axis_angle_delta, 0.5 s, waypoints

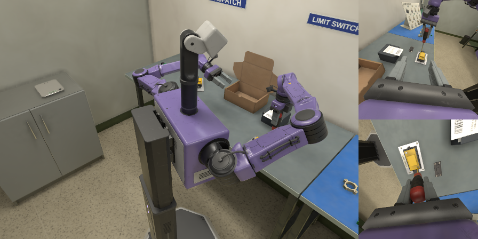R 509 -14 193, 0 0 -100, 97 22 0, 30. L 412 300 259, 39 -86 -34, -91 -42 0, 58. Base. Camera -270 -679 942, 30 72 -62, 92 -39 -2

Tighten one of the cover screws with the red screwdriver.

right position: 0.1 -0.3 -0.3; rotation: 0.00 0.00 -1.00 74.0; gripper: 2.0
left position: 0.1 0.0 0.0; rotation: -0.51 0.85 0.10 0.5
base: 0.0 0.0 0.1
